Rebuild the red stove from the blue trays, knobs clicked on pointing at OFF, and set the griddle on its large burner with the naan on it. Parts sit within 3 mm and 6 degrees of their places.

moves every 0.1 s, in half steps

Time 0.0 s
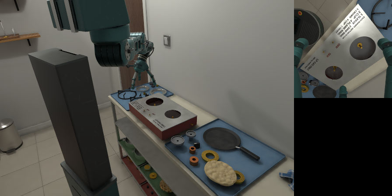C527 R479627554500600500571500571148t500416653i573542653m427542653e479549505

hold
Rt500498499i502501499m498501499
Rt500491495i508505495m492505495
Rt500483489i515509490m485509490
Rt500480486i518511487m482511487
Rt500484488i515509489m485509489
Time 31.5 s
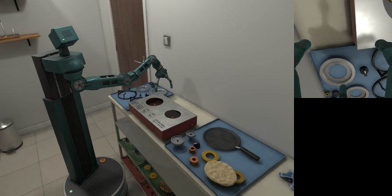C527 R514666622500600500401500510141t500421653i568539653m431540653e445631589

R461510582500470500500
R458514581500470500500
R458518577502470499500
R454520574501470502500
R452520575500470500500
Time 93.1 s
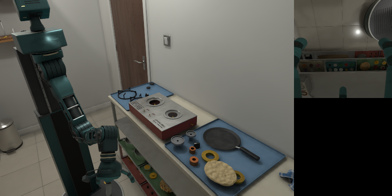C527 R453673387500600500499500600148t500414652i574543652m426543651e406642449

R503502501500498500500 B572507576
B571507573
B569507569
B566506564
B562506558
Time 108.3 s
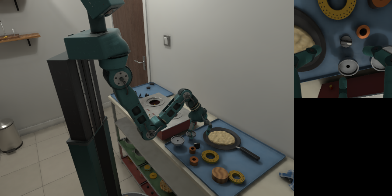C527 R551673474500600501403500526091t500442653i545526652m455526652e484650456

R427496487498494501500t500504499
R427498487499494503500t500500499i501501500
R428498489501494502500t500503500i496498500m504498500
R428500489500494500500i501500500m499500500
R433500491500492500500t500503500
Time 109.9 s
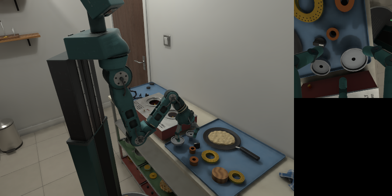C527 R537670467500600500403500526090t500447652i546527652m454527652e472653451

R598486467500520500500
R599486466499520498500
R599486466499518498500
R600486468499516498500
R600484468499514498500
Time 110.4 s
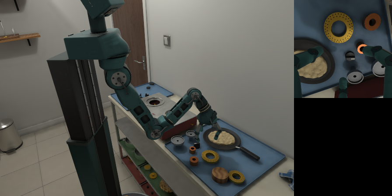C527 R563667458499600500409499542090t500447652i546527652m454527652e494646453

R600484468499514498500
R600486468501514497500
R599486466501512497500
R599486466499510498500
R595486471499510498500
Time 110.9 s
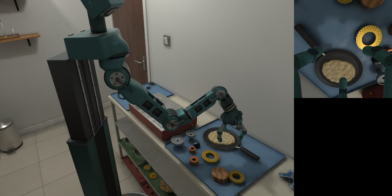C527 R590663449499600500415499553090t500447652i546527652m454527652e516633452

R587486472499510498500
R564490480
R540494487499504498500
R520498495
hold
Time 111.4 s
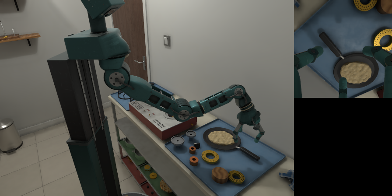C527 R604661444499600500418499557090t500447652i546527652m454527652e527620450

hold
hold
R487502506
R470504511500496500500
R443508520500494500500
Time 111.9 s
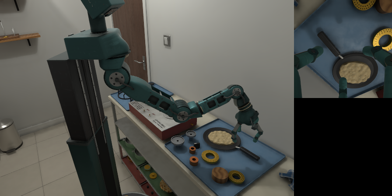C527 R602661445500600500417500556090t500447652i546527652m454527652e525623450

R422510528500492500500
R406514531500490500500
R401514534500490500500
R399516535501488502500
R399516535501486502500
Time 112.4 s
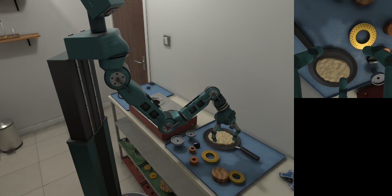C527 R578665454501600500413501549090t500447652i546527652m454527652e506640453

R399516535501486502500
R399516535501486502500
R401514534501486502500
R401514534499484503500
R400516532499480503500
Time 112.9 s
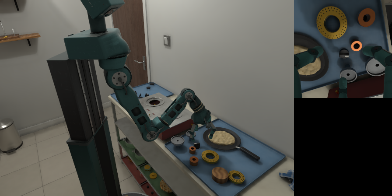C527 R551668462501600500407501537090t500447652i546527652m454527652e484650453

R400516532501480502500
R404514532501480502500
R414512529501480502500
R436510523501484502500
R458508514501488502500
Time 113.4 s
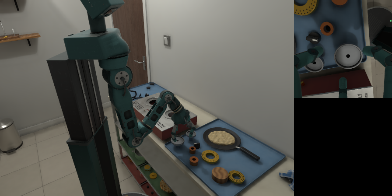C527 R528672470501600500402501520090t500447652i546527652m454527652e465655449

R481504507
hold
hold
R500500500
hold
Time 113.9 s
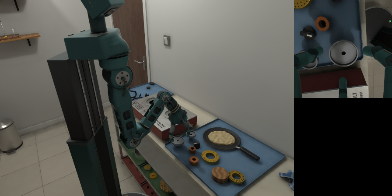C527 R526672471500600500402500517090t500447652i546527652m454527652e463655448

R500508500
R500520500
R499532498
R497536499
R497532499
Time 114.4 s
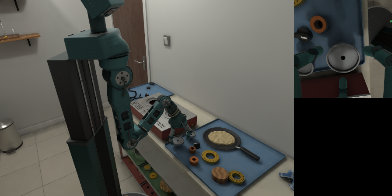C527 R525679471500600500402500517090t500447652i546527652m454527652e459655446

R500522500
hold
hold
hold
R500500500t500505500i496497500m505497500
hold
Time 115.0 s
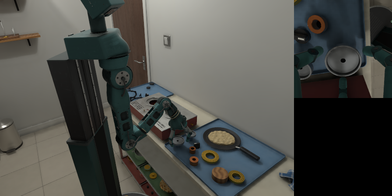C527 R525681471500600500402500517088t500448652i545526652m455526652e458655445

Rt500505500i496497500
Rt500505500i496498500m504498500
Rt500505500i496498500m504498500
Rt500505500i496498500m504498500
Rt500505500i496498500m504498500
